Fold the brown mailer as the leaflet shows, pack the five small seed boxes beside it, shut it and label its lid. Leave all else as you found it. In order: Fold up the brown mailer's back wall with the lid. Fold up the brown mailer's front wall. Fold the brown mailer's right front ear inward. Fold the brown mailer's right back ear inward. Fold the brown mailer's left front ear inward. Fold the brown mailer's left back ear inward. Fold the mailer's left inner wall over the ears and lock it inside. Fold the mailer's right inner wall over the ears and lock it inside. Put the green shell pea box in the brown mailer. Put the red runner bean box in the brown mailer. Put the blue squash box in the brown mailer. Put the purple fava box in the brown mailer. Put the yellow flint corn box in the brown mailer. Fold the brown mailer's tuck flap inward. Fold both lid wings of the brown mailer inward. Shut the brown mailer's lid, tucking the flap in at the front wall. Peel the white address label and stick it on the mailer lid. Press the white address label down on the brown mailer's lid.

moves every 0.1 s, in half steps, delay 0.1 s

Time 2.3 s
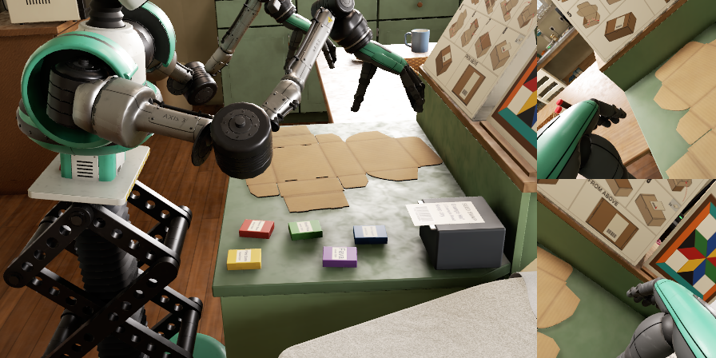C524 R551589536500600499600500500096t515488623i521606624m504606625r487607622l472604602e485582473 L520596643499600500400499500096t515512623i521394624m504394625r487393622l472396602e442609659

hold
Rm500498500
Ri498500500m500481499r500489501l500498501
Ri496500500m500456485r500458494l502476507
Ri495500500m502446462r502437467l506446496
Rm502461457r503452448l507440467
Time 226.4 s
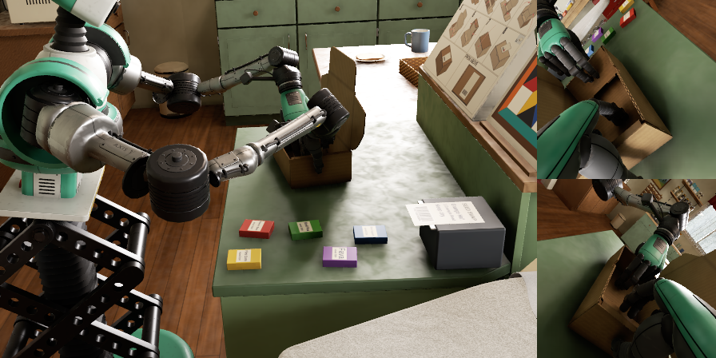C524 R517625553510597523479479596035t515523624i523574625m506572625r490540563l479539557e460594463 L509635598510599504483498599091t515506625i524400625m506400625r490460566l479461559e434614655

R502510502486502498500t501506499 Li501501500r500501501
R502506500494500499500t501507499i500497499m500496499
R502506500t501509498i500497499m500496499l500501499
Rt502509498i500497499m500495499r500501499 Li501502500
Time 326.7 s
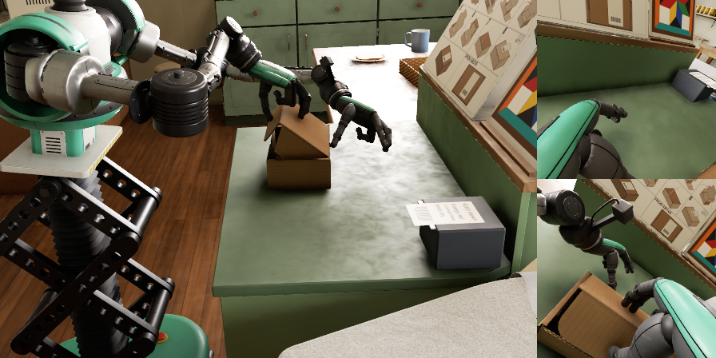C524 R502605576512599499599488495055t515513625i523583626m506582625r490541564l479539557e458571494 L545627577483562423402500522096t515512623i524395624m507394625r490459565l478461560e453597655

R502508500499502478500t501506500i500497500m500496500
R502508500499502476500t501505500
R502510500499500476500
R502510500499500476500
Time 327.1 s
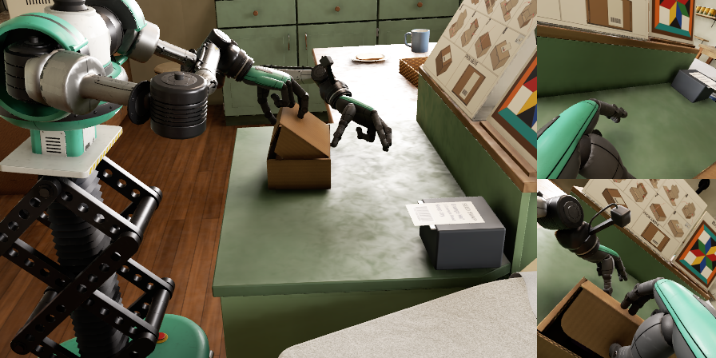C524 R503606576528596499596472494048t514516624i523580625m506578625r490541564l479539557e458572493 L545627577483562423402501522096t515511623i524395624m507394625r490459565l478461560e453597655

R502510500499500476500 Lt500502499
R502510498499500476500t501506500i500496500m500497500r500500499
R502512498497500478500
R500512498497502480500 Lt500503499
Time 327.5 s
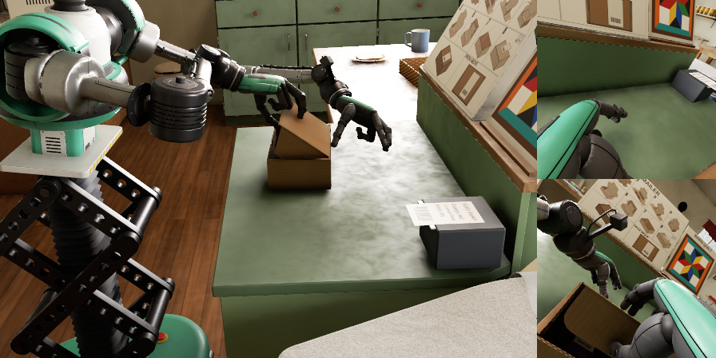C524 R504608576543590498590457495043t515519624i523578626m506576625r490541563l479539557e457574493 L545627577483562423402501522096t515511623i524395624m507394625r490459565l478461560e453597655

R500510500499500486500e500500504 L500500500
hold
Lt501504499
Rt501506499i500497499m500496499
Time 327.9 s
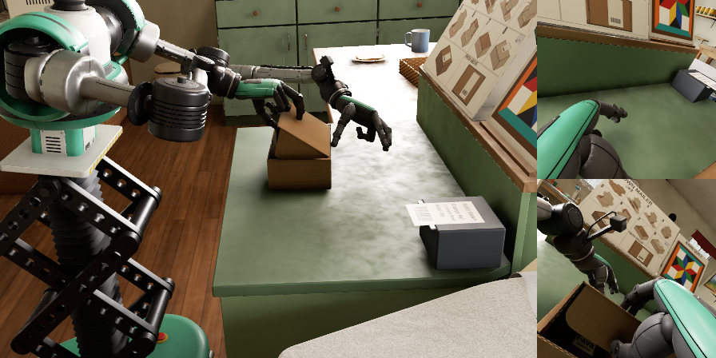C524 R504609577550587498587450495041t515520624i523576626m506575625r490541563l479539557e457574493 L545627577483562423402501522096t515511623i524395624m507394625r490459565l478461560e453597655

Lt501504498
hold
Rm500497500 Lt502504498
Ri500498500 Lt498503498
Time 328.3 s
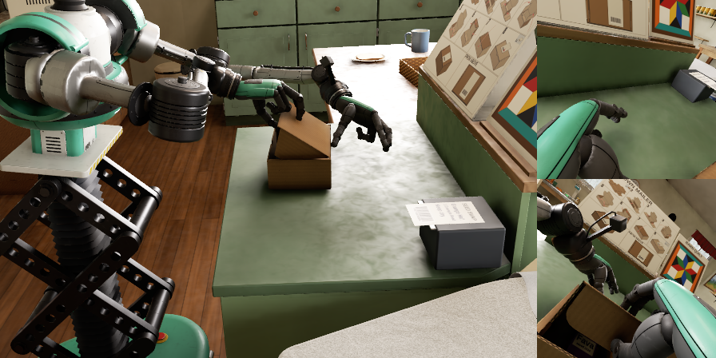C524 R504609576550587498587450495038t515522624i524575625m506574624r490541563l479539557e457574493 L545627577483562423402501522096t515511622i524395624m507394625r490459565l478461560e453597655

Lt497502499
Lt501503499
R502506500500504500500 Lt502503499
R498516500500506498500 Lt504503499
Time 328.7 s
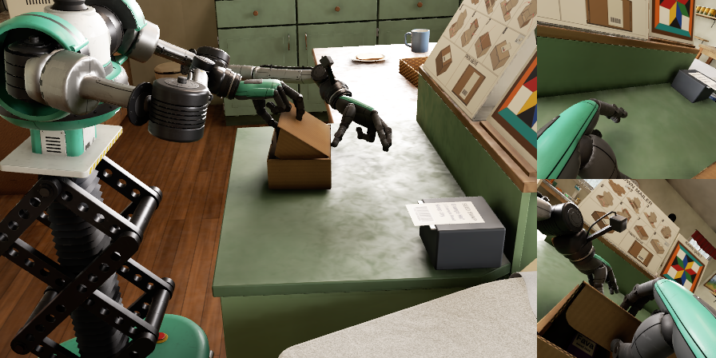C524 R504609576550587497586450495038t515522624i524575625m507574625r490541563l479539557e457574493 L545627577483562423402501522096t514510622i524395624m507394625r490459565l478461560e453597655

R494524502500506498500 Lt503503499
R490526500500504500500 Lt500503499
R488522501t500503500i500499500m500498500 Lt503504499
R490518500500502506500t500501500i500501500m500499500 Lt502504499
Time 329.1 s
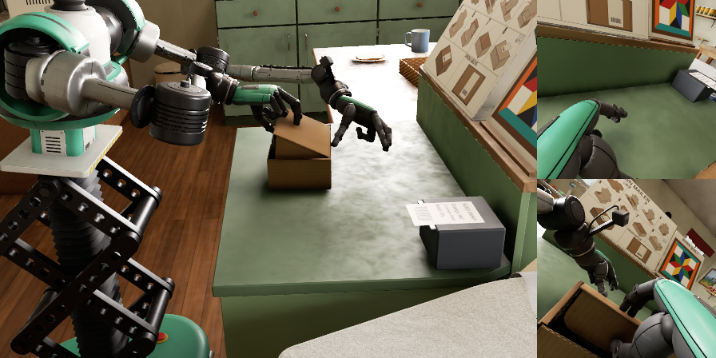C524 R502612577551586496586449492039t515521624i524574625m507575625r490541563l479539557e458576495 L545627577483562423402501522096t516510622i524395624m507394625r490459565l478461560e453597655

R490514502t500500499i500501500m500499500 Lt500504498
R490510502t500500499i500501500m500500499 Lt503505498
R490510502500500500500t500501500m500498500 Lt503505498
R490510502t500499501i499500500m500498500 Lt501504499
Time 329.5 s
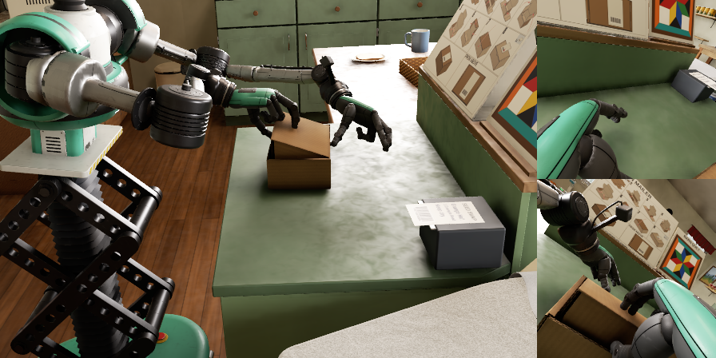C524 R500614577550587496586450491044t514519624i524578625m507579625r490541563l479539557e458578496 L545627577483562423402501522096t517512622i524395624m507394625r490459565l478461560e453597655

R490512502498500498500t500491501i500505500m500503500r500500501l500500501
R488514503t501488500i500506500m499503499r500500502 Lt496502499
R488516503498498498500t501485500l500500502 Lt500503499
R488516503t501479501i500506500m500504500r500500502 Lt497502499
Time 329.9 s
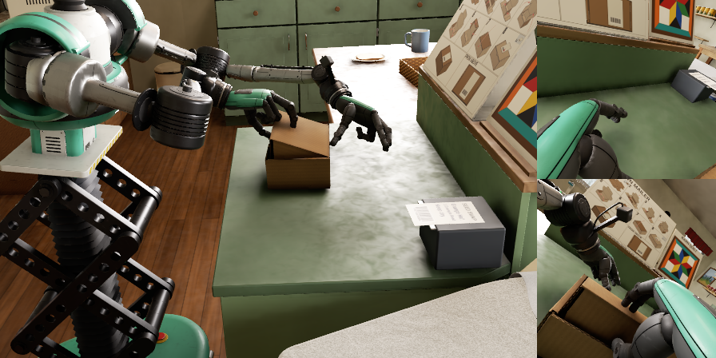C524 R498615577551586495585448491047t514523623i524584625m506584625r490540564l479539558e458579497 L545627577483562423402500522096t516513621i524395624m507394625r490459565l478461560e453597655

R490518502500500500500t502477501i500504500m500502500 Lt498501499
R490522502t502470500i500506500m500505500e502504506
R490528502498500506500t503470500i500501500m500502500 Lt499498502
R490532502498500508500t504465498i500502500m500505500 Lt501498502
